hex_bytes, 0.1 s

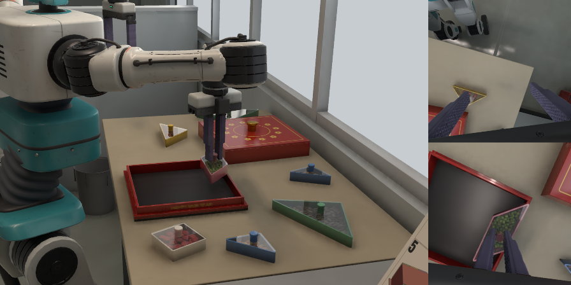R 8 509 1292, 0 100 0, 86 0 51, 17. L -293 338 1712, 0 100 0, -62 0 78, 128. Base. Camera 593, 1 35 94, 100 -2 0

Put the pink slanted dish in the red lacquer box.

7FF801819800800800FFE800800800800800800000800800800
